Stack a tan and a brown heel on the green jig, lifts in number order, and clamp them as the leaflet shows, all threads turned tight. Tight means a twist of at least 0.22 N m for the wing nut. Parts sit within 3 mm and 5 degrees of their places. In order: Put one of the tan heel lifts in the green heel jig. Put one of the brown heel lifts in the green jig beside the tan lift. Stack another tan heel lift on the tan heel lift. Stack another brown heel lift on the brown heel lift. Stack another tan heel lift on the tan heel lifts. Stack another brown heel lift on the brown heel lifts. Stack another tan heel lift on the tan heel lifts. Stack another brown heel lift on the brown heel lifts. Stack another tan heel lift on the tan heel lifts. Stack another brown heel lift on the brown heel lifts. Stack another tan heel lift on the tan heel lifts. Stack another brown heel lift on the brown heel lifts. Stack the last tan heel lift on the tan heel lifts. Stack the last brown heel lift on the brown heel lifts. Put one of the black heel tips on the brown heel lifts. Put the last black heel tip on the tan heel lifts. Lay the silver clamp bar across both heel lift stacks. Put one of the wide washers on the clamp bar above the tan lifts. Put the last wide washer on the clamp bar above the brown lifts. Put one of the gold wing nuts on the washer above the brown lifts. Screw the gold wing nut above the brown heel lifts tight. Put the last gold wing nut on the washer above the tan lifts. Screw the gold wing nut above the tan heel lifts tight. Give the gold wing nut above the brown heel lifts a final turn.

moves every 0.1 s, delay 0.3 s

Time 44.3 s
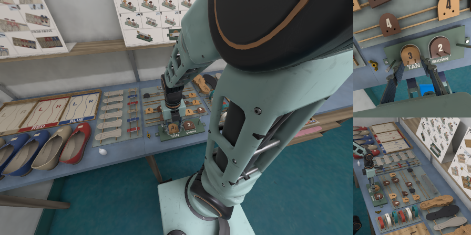C550 R493628336500600500596500527054e518500276

hold
R500498500
R500489500
R500477500
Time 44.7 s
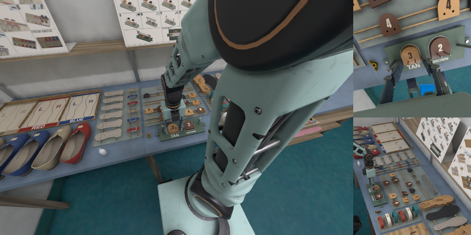C550 R493628336500600500596500527064e518500276

R500464500
R499458502
R496459509500499500500
R492469518
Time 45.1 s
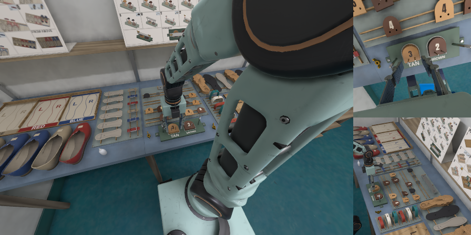C550 R493623336500600500596500527061e522499273

R486491529499498500500
R482509538
R480519541500498499500
R480520540
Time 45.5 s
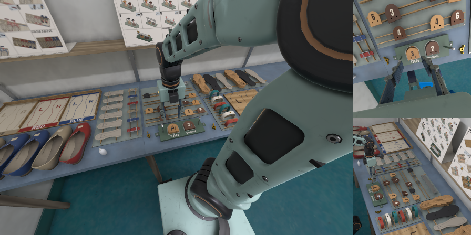C550 R491606342499600501596501528061e527499269

R481520539501499500500e459516532
R482521539501498501500e462518532
R482525537e468520533
R484528534501499500500
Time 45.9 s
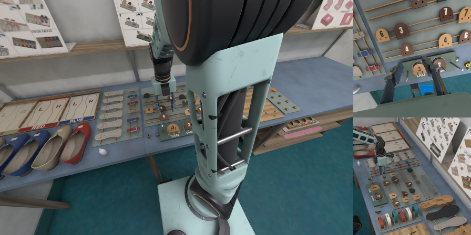C550 R482614359500600499595500530061e508502284

R489527522
R495524511
R498517504502500501500
R499510501
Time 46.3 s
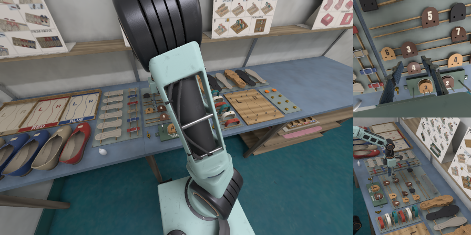C550 R474624374501600499595500532061e493511298

R500504500
hold
hold
R500500500500500500482
